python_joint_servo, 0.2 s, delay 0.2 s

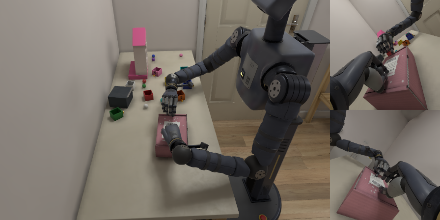R joints 19 41 -37 107 117 -44 -73, 437 -37 106, 11 70 -70, 11 70 71, 19, tips 14 28 125, 21 62 126, 4 62 125, -13 62 122, -28 64 110. L joints 10 13 0 102 84 -86 -66, 455 87 78, 9 -59 -80, -11 80 -60, 0, tips 21 -44 80, 17 -51 126, 6 -44 74, -10 -40 67, -22 -38 60. Torso joints 709. Base. Camera 541 876 849, -6 -79 -62, -100 8 -2
right.servo_j([0.336, 0.715, -0.645, 1.864, 2.037, -0.775, -1.278])
right.gripper.move(0.019)
right.move_thumb(0.014, 0.028, 0.125)
right.move_index(0.021, 0.062, 0.126)
right.move_middle(0.004, 0.062, 0.125)
right.move_ring(-0.013, 0.062, 0.122)
right.move_little(-0.028, 0.064, 0.110)
left.servo_j([0.176, 0.219, -0.001, 1.776, 1.465, -1.505, -1.157])
left.gripper.move(0.000)
left.move_thumb(0.021, -0.044, 0.080)
left.move_index(0.017, -0.051, 0.126)
left.move_middle(0.006, -0.044, 0.074)
left.move_ring(-0.010, -0.040, 0.067)
left.move_little(-0.022, -0.038, 0.060)
torso.move(0.709)
base.move(0.000, 0.000, 0.000)

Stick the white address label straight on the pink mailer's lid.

right.servo_j([0.316, 0.753, -0.621, 1.854, 2.053, -0.817, -1.303])
right.gripper.move(0.016)
right.move_thumb(0.015, 0.031, 0.125)
right.move_index(0.020, 0.062, 0.126)
left.servo_j([0.174, 0.221, -0.001, 1.766, 1.458, -1.506, -1.163])
left.move_index(0.019, -0.038, 0.120)
left.move_middle(0.006, -0.043, 0.074)
left.move_ring(-0.010, -0.041, 0.067)
left.move_little(-0.022, -0.039, 0.060)
